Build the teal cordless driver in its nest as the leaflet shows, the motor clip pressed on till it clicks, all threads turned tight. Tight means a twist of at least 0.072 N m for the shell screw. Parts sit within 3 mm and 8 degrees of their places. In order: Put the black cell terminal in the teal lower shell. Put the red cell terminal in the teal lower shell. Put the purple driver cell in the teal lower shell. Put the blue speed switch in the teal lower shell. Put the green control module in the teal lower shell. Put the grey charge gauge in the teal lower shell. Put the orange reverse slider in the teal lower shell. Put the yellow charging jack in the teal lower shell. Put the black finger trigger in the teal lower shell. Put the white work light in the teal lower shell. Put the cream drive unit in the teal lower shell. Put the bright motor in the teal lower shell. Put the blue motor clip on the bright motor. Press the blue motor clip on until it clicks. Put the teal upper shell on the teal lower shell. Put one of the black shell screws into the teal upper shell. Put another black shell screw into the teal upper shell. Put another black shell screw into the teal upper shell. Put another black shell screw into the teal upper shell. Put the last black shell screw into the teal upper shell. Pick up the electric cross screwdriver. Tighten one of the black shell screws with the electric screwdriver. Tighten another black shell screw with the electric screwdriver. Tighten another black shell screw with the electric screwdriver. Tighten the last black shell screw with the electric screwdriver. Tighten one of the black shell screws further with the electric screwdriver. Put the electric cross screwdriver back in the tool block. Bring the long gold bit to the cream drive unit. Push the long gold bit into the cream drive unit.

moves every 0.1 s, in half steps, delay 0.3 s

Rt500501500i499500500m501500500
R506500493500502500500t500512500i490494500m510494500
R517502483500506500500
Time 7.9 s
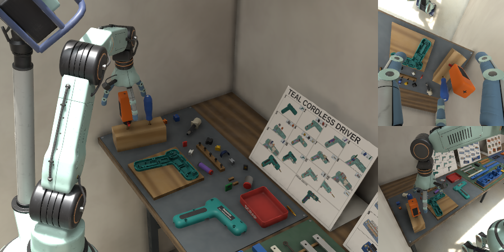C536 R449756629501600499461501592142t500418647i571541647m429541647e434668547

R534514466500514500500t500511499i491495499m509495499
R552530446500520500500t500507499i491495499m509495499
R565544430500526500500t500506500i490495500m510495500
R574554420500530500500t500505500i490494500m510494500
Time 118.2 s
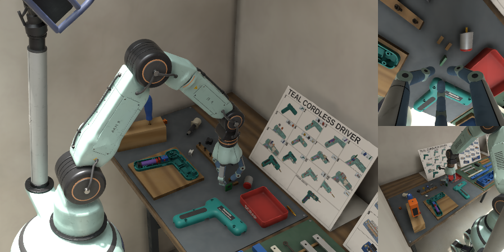C536 R532797581500600501559501419029t500478646i520511646m480512647e474673555

hold
hold
R501504504t500503500i497498500m504497499
R501510508t500504500i496498500m505497499
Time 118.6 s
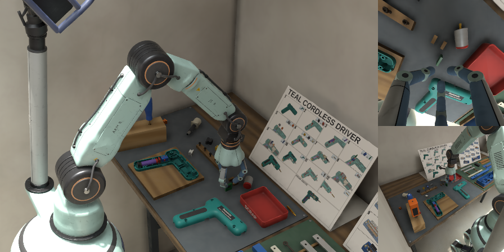C536 R533798580500600500554500416029t500478646i520511646m480512647e475674555

R503520514t500504500i496498500
R506526517500502500500t500503499i496497498m504497498
R508528514t500510496i486492493m514492493
R503528507t500503499i495497498m504497498
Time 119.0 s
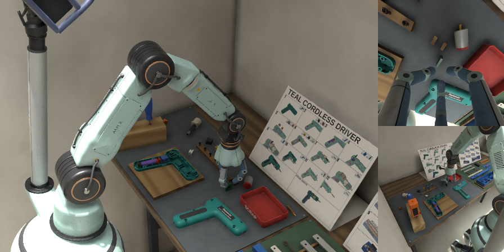C536 R533799580500600500554500416025t500480646i518510647m483510647e476675556

R501520502t500508497i489494495m510494495
R500514500t500495503i507504504m492505505
Rm488508508
Rt500493503m485510509
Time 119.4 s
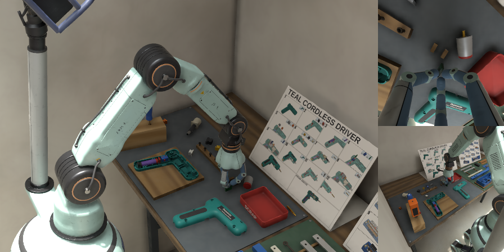C536 R534805583500600500553500415004t500487644i508505643m493504642e479678558

Rt500497501m483512510
Rt500499500m481513511
Rt500501500m479514511
Rm477515512
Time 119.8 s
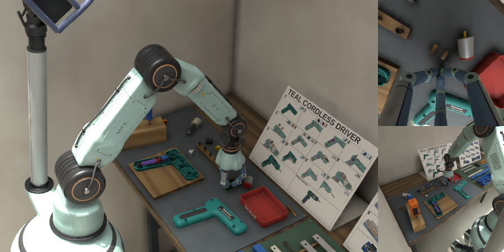C536 R534806583500600500553500416010t500483647i514508646m495502640e480679559

Rm475515512
Rm473513511
Rm490502503
R500502500m509493496
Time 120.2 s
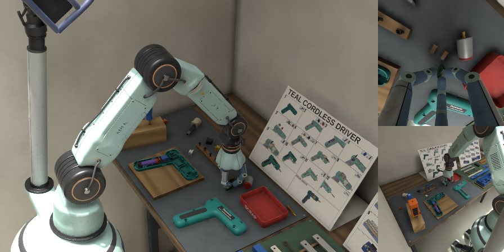C536 R535805583501600500553500416013t500482647i515509647m494507642e480679559

R499504498m514491495
R499506498501500502500
R499506498
R499504498
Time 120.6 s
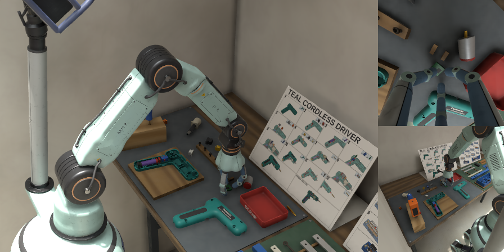C536 R534807583500600500553500416028t500483647i515509647m474516651e481679559

Rm501499499
Rm501499499
hold
Rt500506500i495497500m505497500
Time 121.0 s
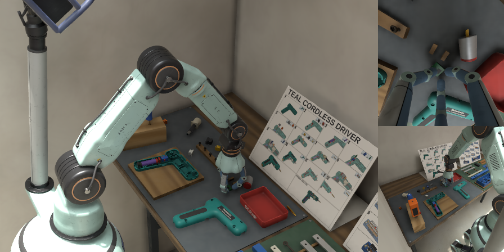C536 R534808583499600500553500416020t500483647i515509647m484509647e481680559

hold
hold
hold
hold
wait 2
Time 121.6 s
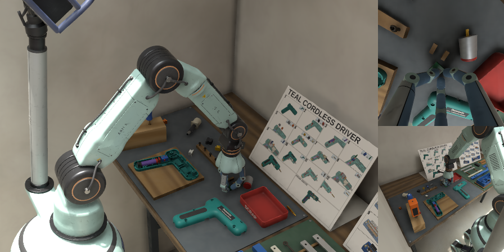C536 R534808583499600500553500416009t500488647i511506647m489506647e481680559

hold
hold
hold
Rt500502500i498499500m502499500
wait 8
Rt500492500i507504500m494504500
hold
Rt500494500
hold
Ri501500500
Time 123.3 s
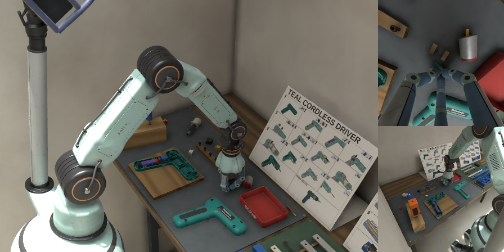C536 R534808583499600500553500416010t500487647i511506646m489506647e481680559

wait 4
R499488498
R499474496
R495460491
R492452486500498500500
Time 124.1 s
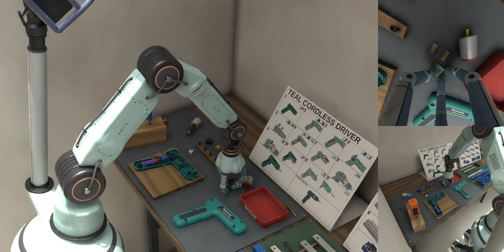C536 R534808583499600500553500416018t500483647i515508647m485509647e481680559

R492464486
R496486491
R499498496
hold
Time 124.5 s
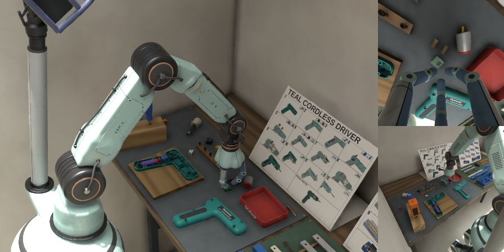C536 R533800581500600500554500416018t500483647i515508647m485509647e477675556

hold
Rt500497501i502502501m497502501
Rt500481505i516509505m484509505
Rt500459505i536521505m464521505
Rt500447500i548528500m452528500
